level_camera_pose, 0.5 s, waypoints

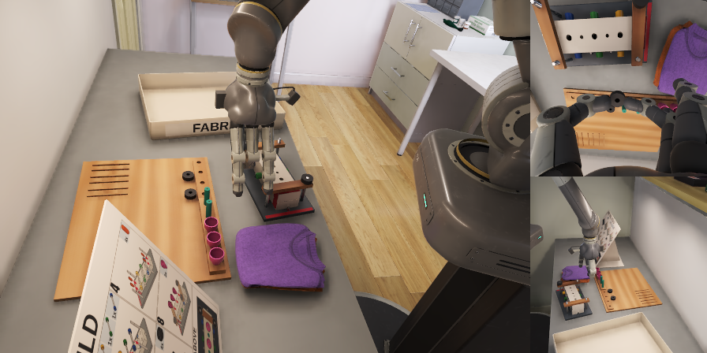R 14 456 626, 0 100 0, 27 0 -96, 19, tips 0 -24 158, 30 98 175, 0 18 160, -30 95 176. Camera 588, 9 62 78, 99 -14 0
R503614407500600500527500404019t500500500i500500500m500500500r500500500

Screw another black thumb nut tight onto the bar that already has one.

R518616403500600500579500438004t500508496i500501500m500489494
